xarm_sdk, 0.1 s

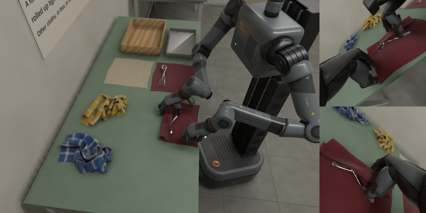R 493 65 21, 0 0 -100, 94 -35 0, 66, tips 17 5 124, 27 88 125, 6 88 125, -13 40 67. L 434 268 47, 0 0 -100, -93 38 0, 29, tips 17 -24 123, 26 -70 124, 6 -70 124, -13 -40 67. Base. Camera 729 864 963, -15 -66 -73, -98 21 1
right.set_servo_cartesian([493.2, 65.3, 20.5, 179.8, -0.1, 69.5])
right.set_gripper_position(586)
right.move_thumb(16.9, 5.0, 123.9)
right.move_index(27.3, 87.8, 125.1)
right.move_middle(5.6, 87.6, 124.8)
right.move_ring(-13.1, 40.4, 66.6)
left.set_servo_cartesian([433.7, 267.8, 46.9, -179.8, 0.1, -112.2])
left.set_gripper_position(260)
left.move_thumb(16.8, -23.9, 123.3)
left.move_index(25.6, -69.7, 124.3)
left.move_middle(5.6, -69.9, 124.3)
left.move_ring(-13.1, -40.1, 66.6)
base.move(0.0, 0.0, 0.0)

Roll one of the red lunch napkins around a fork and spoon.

right.set_servo_cartesian([494.3, 65.2, 20.4, 179.8, -0.2, 69.5])
right.set_gripper_position(419)
right.move_thumb(16.9, 15.0, 123.9)
right.move_index(26.3, 77.8, 125.1)
right.move_middle(5.6, 75.6, 124.8)
right.move_ring(-13.5, 40.3, 65.9)
left.set_gripper_position(261)
left.move_thumb(16.8, -24.2, 123.3)
left.move_index(25.5, -69.2, 124.3)
left.move_middle(5.6, -69.5, 124.3)
left.move_ring(-13.3, -40.1, 66.7)
